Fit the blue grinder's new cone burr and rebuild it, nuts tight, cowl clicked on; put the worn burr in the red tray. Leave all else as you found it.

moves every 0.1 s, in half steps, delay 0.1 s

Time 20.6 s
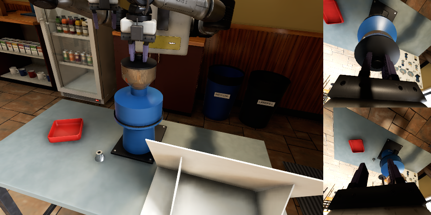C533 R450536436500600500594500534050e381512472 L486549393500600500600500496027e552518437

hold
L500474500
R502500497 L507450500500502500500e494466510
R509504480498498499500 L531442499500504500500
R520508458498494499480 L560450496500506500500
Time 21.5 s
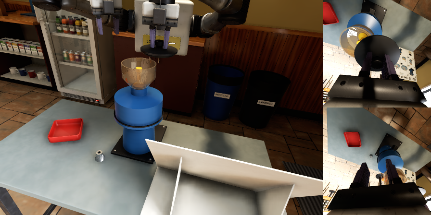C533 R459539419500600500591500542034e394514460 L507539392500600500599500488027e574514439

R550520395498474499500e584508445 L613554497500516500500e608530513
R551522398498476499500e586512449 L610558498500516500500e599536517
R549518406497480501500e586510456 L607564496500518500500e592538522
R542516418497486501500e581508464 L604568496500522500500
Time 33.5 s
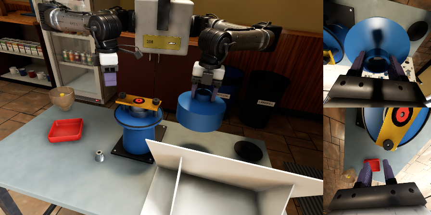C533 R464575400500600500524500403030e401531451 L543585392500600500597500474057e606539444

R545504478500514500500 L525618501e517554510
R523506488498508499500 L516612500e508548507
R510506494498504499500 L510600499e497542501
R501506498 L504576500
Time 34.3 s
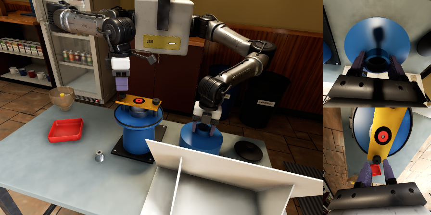C533 R471576396500600500517500401030e407531448 L548617392500600500597500474057e607554445

hold
hold
R500518500 L500502500500500500519
R500536500
R500540500
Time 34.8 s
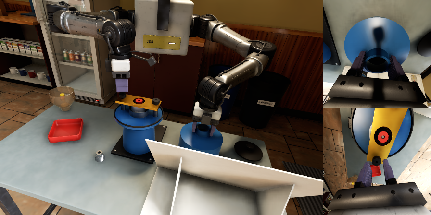C533 R471580396500600500517500401030e407534448 L548617392500600500597500474057e607554445

R500532500
R500524500
R500514500
hold
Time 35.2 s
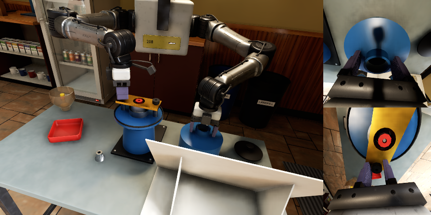C533 R471585396500600500517500401030e407536447 L548617392500600500597500474076e607554445

hold
R500500500500500500484
hold
hold
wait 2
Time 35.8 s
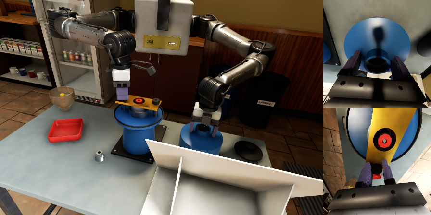C533 R471585397500600500517500401023e407536448 L548617392500600500597500474076e607554445

hold
hold
hold
R501500498500474500500
R501500498500446500500
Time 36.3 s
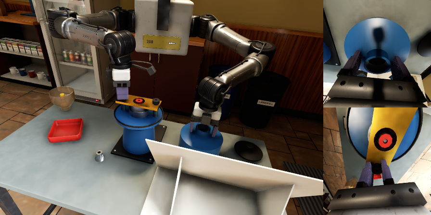C533 R471585397500600500524500403023e407537448 L548617392500600500597500474076e607554445

R501500498500422500500e500500500
R501498498500404500500
R501498498500396500500
R501498498500396500500e499498502
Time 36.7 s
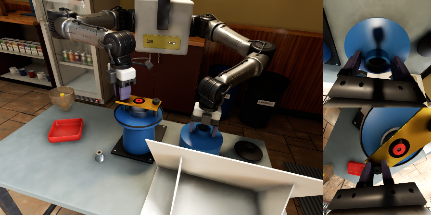C533 R471585397500600500579500438023e407537447 L548617392500600500597500474076e607554445

R501498498500396500500
R501498498500396500500
R501498498500396500500
R501498498498396499500e501502498
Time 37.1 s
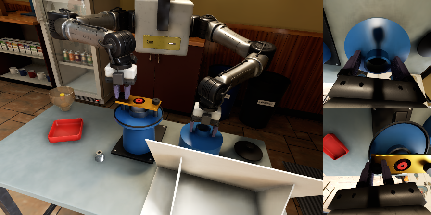C533 R470585397500600500599500511023e407538447 L548617392500600500597500474076e607554445

R501498498498396499500
R501498498500396500500
R501498498500398500500e500502500 L500500500
R501498498500396500500
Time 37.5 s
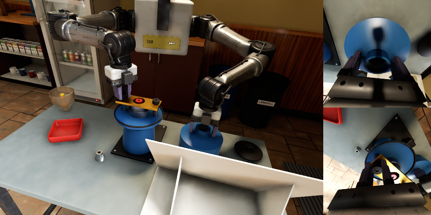C533 R470585397500600500564500577023e407539447 L548617392500600500597500474076e607554445

R501498498500396500500e500500500
R503498499501396498500
R503498499501396498500e504500498
R503498499501396498500
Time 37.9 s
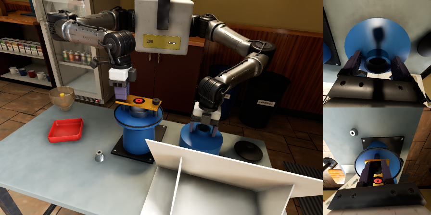C533 R470585397500600500492500600023e406539448 L547617392500600500597500474076e607554445

R503498499500396500500
R503498499500396500500e504500498
R503498499500396500500
R503498499500396500500
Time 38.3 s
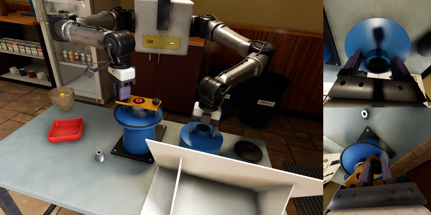C533 R470585397500600500424500565023e406539447 L547617392500600500597500474076e607554445

R503498499500396500500e504498498
R503498499500396500500
R503498499500396500500
R501498498500398500510
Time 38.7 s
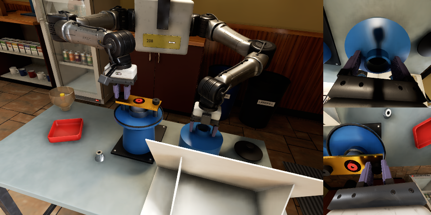C533 R470585397500600500400500494023e407540447 L547617392500600500597500474076e607554445

R501498498500414500509e503496499 Le502500501
R501498498500434500500
R501498498500462500500
hold
